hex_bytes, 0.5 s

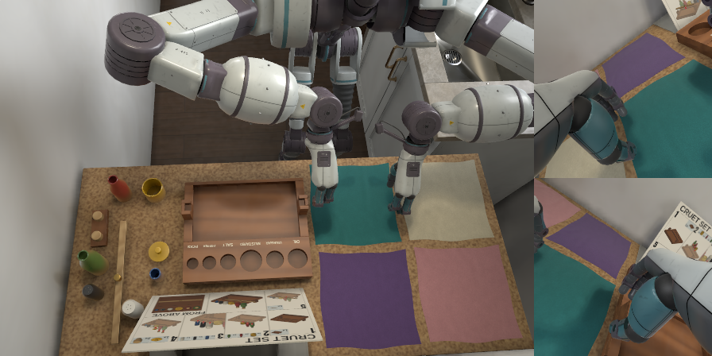R 185 1077 457, 1 100 1, 2 1 -100, 51, tips 21 22 153, 30 93 154, 6 93 154. L 404 1128 454, 0 100 0, -2 0 100, 50, tips 21 -23 153, 30 -93 155, 6 -93 154. Base. Camera 1214, 3 91 41, 100 -3 0

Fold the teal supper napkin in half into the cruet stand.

8B9808C068077F18249438008008008008008008008008007E582F9E6800800800946800800800800800800800800800800800800
